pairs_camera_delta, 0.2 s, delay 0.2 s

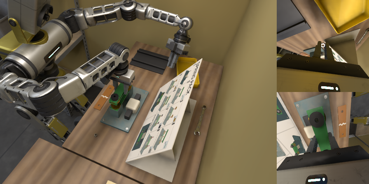R -76 -10 912, -2 63 78, -92 -32 23, 35. L 165 -137 1053, -27 88 40, 58 48 -66, 12. Base. Camera 823, 2 -63 -78

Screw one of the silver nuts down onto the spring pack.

R: position x=+2 y=+0 z=+1 rotation rx=+0.1 ry=+0.0 rz=+0.0 grip=-10 | L: position x=+0 y=+0 z=+0 grip=-12 | base forward=+0 left=+0 turn_left=+0.0
